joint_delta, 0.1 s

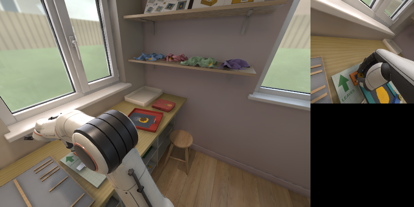R joints -17 19 97 -55 56 63, 696 97 866, 0 1 -100, 80 -60 0, 16, tips 21 47 176, 34 83 178, 9 85 178, -14 61 79, -31 59 72. Torso joints 359. Base. Camera 8 95 1452, 64 -59 -49, -68 -73 0

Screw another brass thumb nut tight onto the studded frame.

R470574392429725603485t502516495i499491497m499492497r500500500l501500500 B500500500
